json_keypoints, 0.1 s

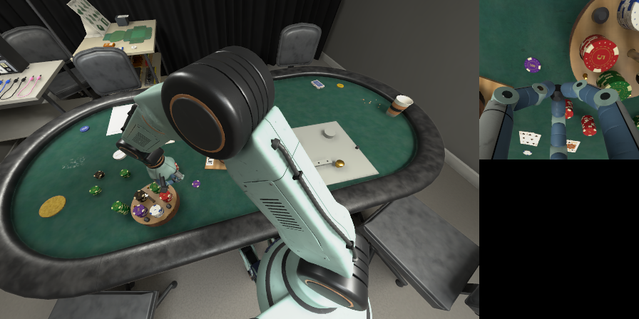R 423 291 897, 5 -5 -100, 56 83 -1, 10, tips 0 -14 145, 9 6 145, -13 6 146. Base. Camera 39 179 1477, 51 -25 -83, -44 -90 0
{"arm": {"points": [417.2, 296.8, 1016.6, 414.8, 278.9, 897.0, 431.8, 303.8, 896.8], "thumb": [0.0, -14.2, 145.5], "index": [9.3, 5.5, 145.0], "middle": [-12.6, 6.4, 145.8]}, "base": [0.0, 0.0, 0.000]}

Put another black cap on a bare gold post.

{"arm": {"points": [420.5, 326.7, 1014.3, 422.5, 313.3, 894.7, 433.5, 330.0, 894.7], "thumb": [0.0, 6.3, 132.9], "index": [-13.2, -7.4, 128.4], "middle": [11.9, -10.6, 125.8]}, "base": [0.1, -0.1, 0.000]}
